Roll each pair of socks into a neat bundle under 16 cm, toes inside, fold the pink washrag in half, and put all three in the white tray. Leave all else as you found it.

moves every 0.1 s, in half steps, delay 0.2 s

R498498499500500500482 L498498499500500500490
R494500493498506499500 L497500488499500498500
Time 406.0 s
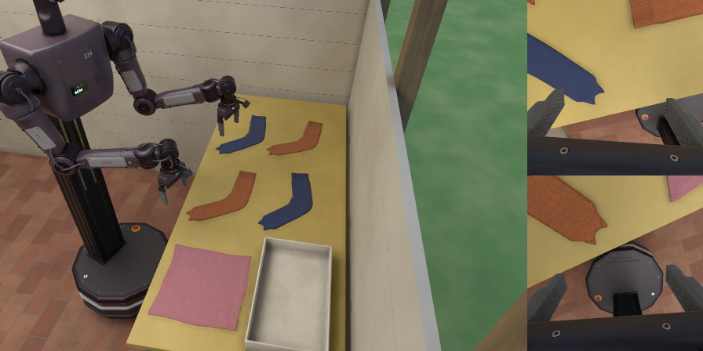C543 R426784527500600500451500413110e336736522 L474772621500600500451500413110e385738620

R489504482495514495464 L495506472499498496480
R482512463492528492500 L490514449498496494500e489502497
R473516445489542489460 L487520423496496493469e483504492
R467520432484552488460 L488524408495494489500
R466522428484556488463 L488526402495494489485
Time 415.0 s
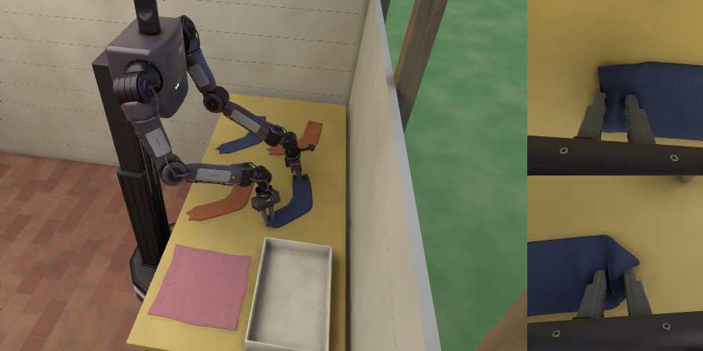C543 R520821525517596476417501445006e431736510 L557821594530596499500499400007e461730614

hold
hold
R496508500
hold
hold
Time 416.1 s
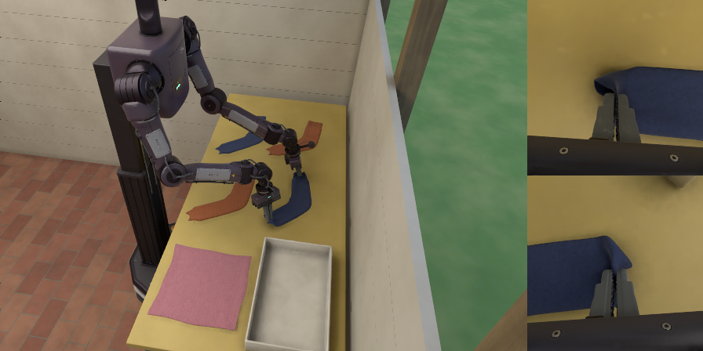C543 R518811526516596475417500445003e428736508 L555810595529596500500500400002e455733616

R470418503500502502500 L474416500502502500500
R467424487500504502500 L477424482502504500500
R465438461500506500500 L482440456500508502500
R462454445500508500500 L485454437500510502500
R470470449 L491468441500510500500
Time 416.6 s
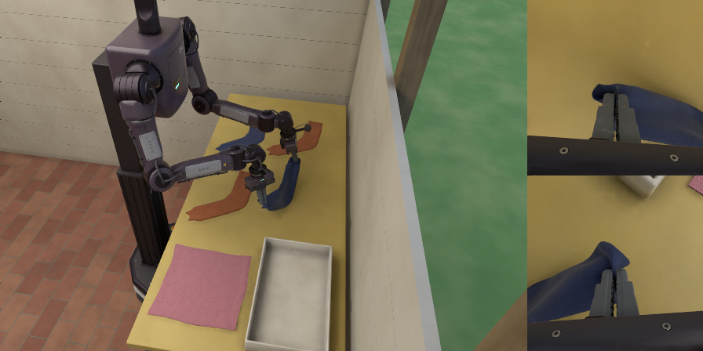C543 R510792524516596475415500447003e418737501 L549792591529596499496500400002e448736620

R479482464498504502500 L493478459500506500500
R489490483498504502500 L496490482500504500500
L498496498
hold
hold
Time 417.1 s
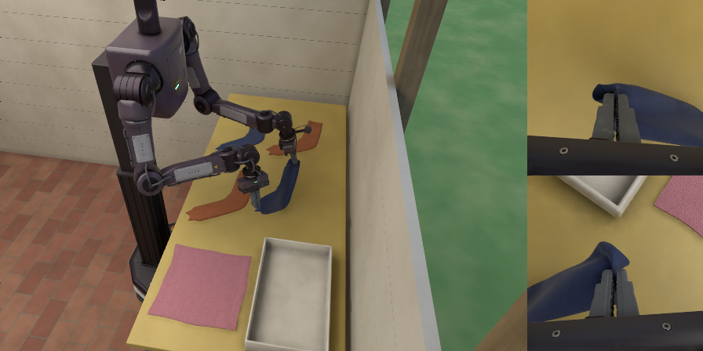C543 R506787515514596474413499450003e413736498 L548787582529596498491500400002e450735619

hold
hold
B500501500
B498506500
L498500502 B495514500
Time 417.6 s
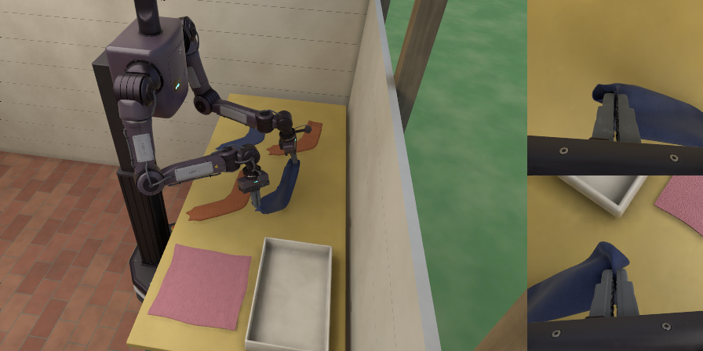C543 R506787515514596474413499450003e413736498 L548787582529596498491500400002e450735619

B492522500
B489529500
B486536500
B484543500
B482548501
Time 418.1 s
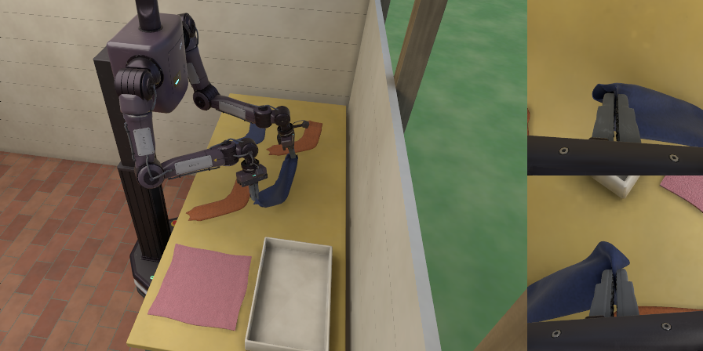C543 R503787529514596474413499450003e411736512 L545787596529596498491500400002e447736633

B480553501
B478557500
B477561500
B477563500
B476564501
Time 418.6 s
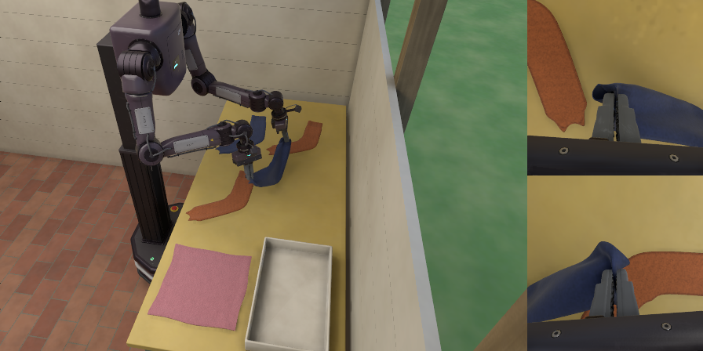C543 R497787561514596474413499450003e404736543 L539787627529596498491500400002e441735665

B476564501
B476564500
B477562500
B478560500
B479556500
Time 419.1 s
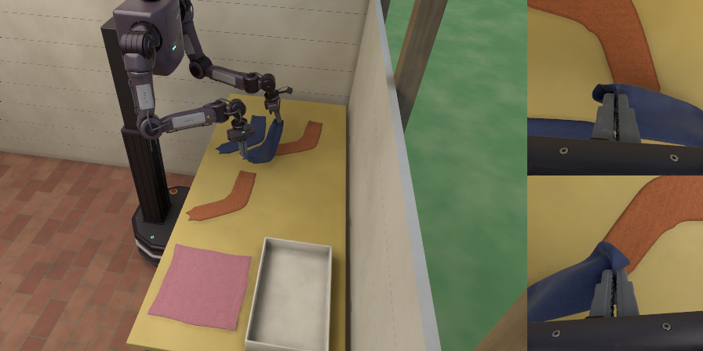C543 R490787599514596474413499450003e397736581 L532787665529596498491500400002e434735702

B481551500
B483546501
B485540501
B487533500
B490526500
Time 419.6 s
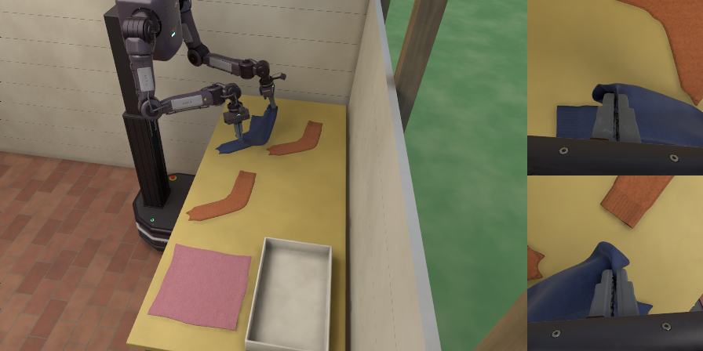C543 R485787628514596474413499450003e392736610 L526787695529596497491500400002e429735731

B493519500
B496511500
hold
hold
hold
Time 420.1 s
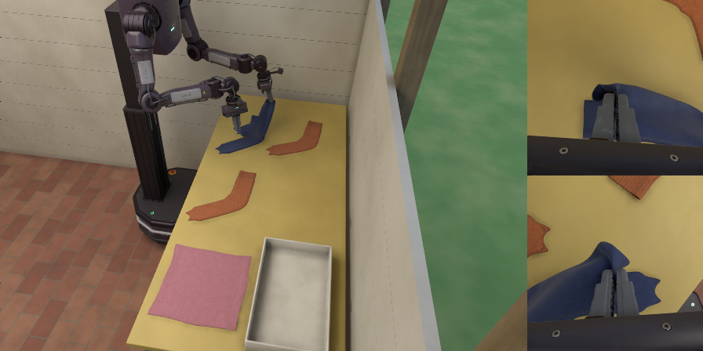C543 R483787637514596474413499450003e390736619 L524787704529596497491500400002e427735740

R496498500
hold
hold
hold
hold
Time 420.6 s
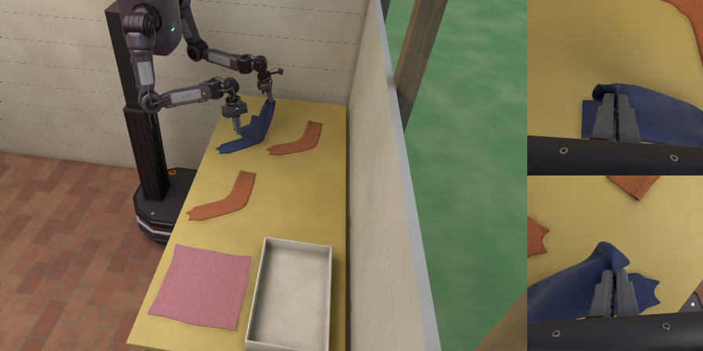C543 R482787637514596474413499450003e390736619 L524787703529596498491500400002e427735740

hold
hold
hold
R490512505 L490512505
R483528509 L481528510
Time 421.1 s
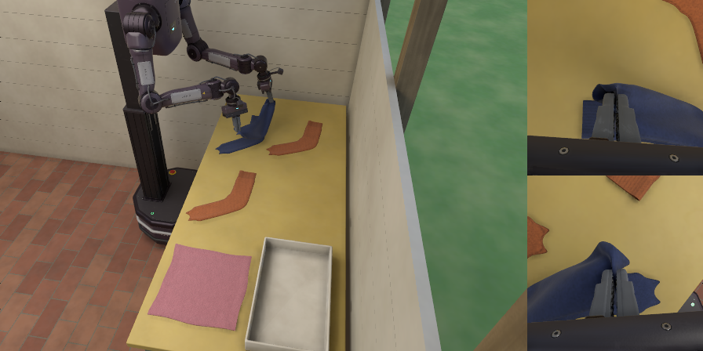C543 R482787637514596474413499450003e390736619 L524787703529596498491500400002e427735740

R473546514500498498500 L473546514
R466558517 L466558517
R466562519 L464564519
R470558519 L468558517
R472558518 L472556518
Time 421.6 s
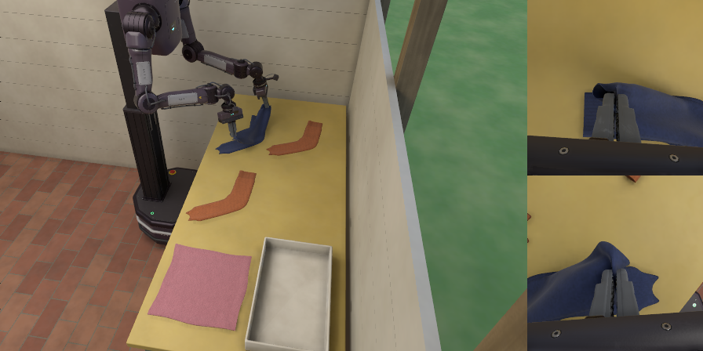C543 R475802641515596475414500449003e386736618 L516802707529596498491500400002e418738740

R472556518 L472556518
R474552518 L474554518
R475548516 L475550516
R481536512 L481536512
R487524509500500498527 L485524509498500500528
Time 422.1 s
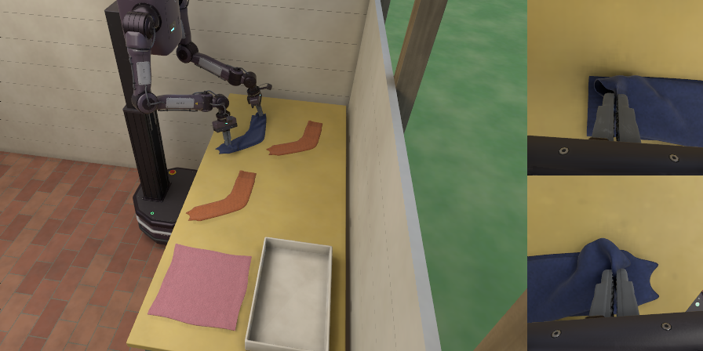C543 R469816644515596475414500449003e384736619 L510816711529596498491500400002e412738740

R492508505 L492508505
R496498504 L496498502
R498492504 L496492502
R496490502500500500540 L496490504502500500527
R490486499500500500531 L499482512
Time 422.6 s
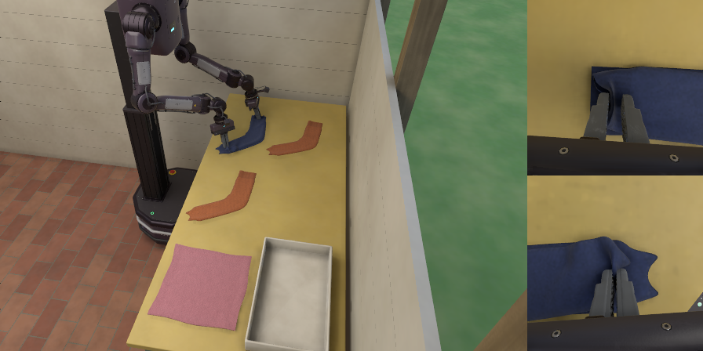C543 R467818646515595475414500449013e384736619 L508818712529596497491499400028e410739740

R484480497500500500525 L500474524
R480478498500500498500 L500462548
R478478504502500496506 L502454568
R479482510502500496500 L505454581
R483488515502500496500 L507460581
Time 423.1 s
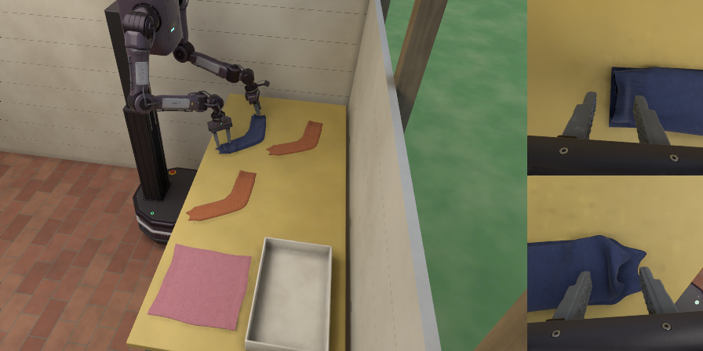C543 R463813646517596476414502449059e380735615 L508810722529596498491500400041e407739745

R487494513502500496500 L504472565
R493496507 L502480542
R496498504500500498500 L500488520
hold
R498498500
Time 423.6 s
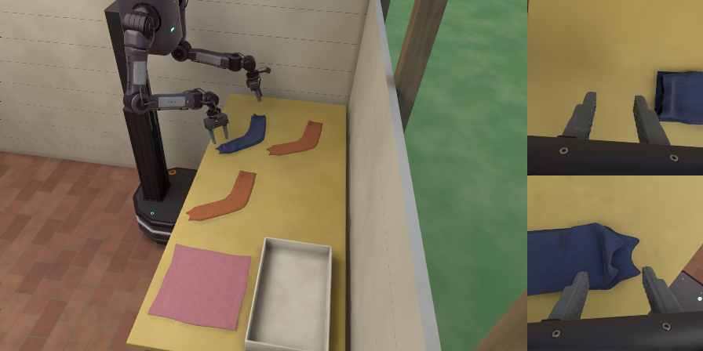C543 R460812648520595477414505449059e378734613 L510803737529596498491500400041e404740747

hold
R498500498
R501512492
R503526486
R506536482
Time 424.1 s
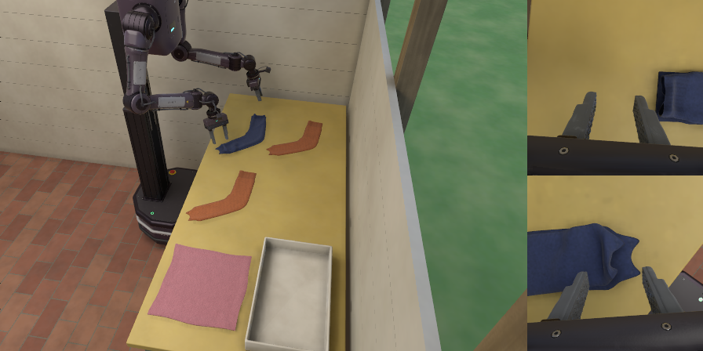C543 R461814647519595477414505449059e378734613 L510803737529596498491500400041e404740747

R506540480
R503530488
R500516498502500500483
R506504503e510502503
R511502507500500500466
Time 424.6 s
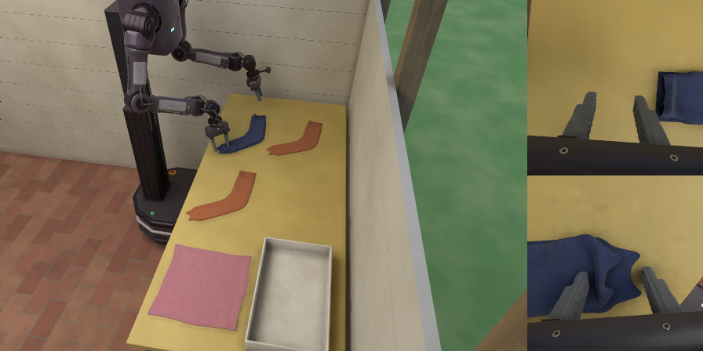C543 R462821644519596478414506449059e377735617 L510803737529596498491500400041e404740747

R515502509
R517504510500500500460
R513504509500500500460
R509504507498500500472
R502504504
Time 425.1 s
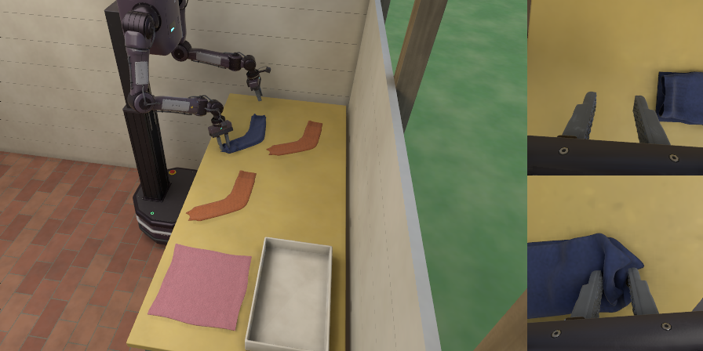C543 R467821646520595478414506449014e381736619 L510803737529596498491500400041e405740747

R496506500500500502500
hold
hold
R502494502
R508482505498500502500
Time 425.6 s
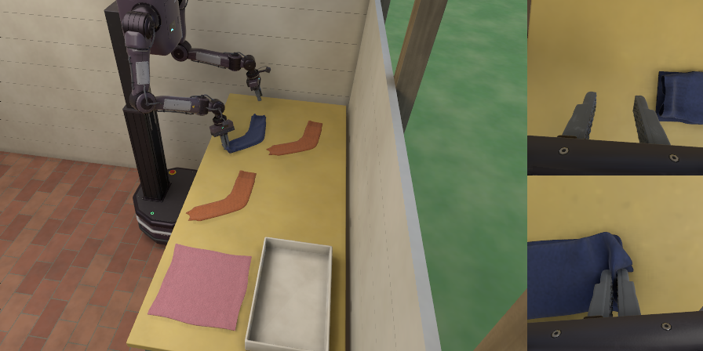C543 R467821647520595478414506449005e382736619 L510803737529596498491500400041e405740747

R519466512498500504500
R530454519497500506500
R540462526495500506500
R542482528495500508500 L498500502
R540506526495500508500
